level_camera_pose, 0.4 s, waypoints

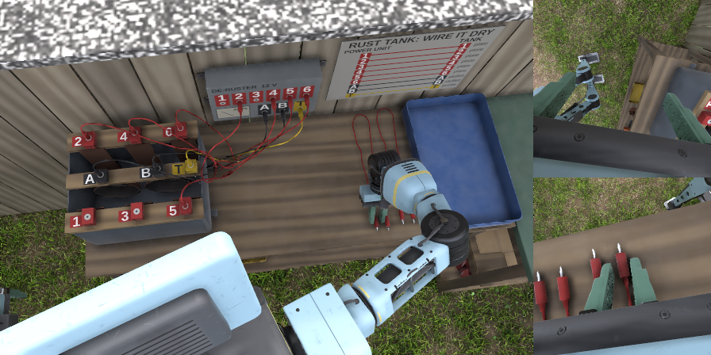R 345 1294 304, 6 84 -54, -99 0 -12, 22. L -522 974 -2, 1 100 0, -9 0 100, 110. Base. Camera 2075, 1 95 32, 100 -1 0
R586823326506584446401500488022 L370744249501600500491500600110 B500500500

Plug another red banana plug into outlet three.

R586824326506584446401500488022 L370743249500600500492500600110
